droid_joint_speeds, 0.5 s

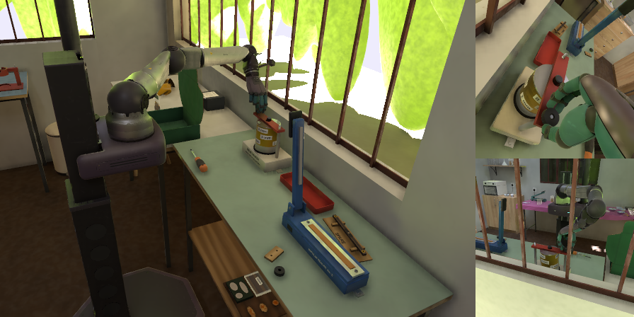R joints -51 85 -81 43 43 96 103, 635 205 201, 0 -1 -100, -10 -99 1, 24, tips 15 26 125, 24 66 125, 6 65 125, -10 43 56, -22 42 51. Torso joints 775. Base. Camera -115 -1079 803, 39 77 -50, 90 -44 3

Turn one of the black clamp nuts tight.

[-0.40, -0.43, 0.36, 1.11, 0.22, -1.66, -2.14, 0.68, 0.000, -0.004, 0.001, 0.000, 0.004, 0.000, 0.000, 0.006, 0.000, 0.000, -0.004, 0.012, 0.001, -0.004, 0.010, 0.001, 0.000, 0.000, 0.000]
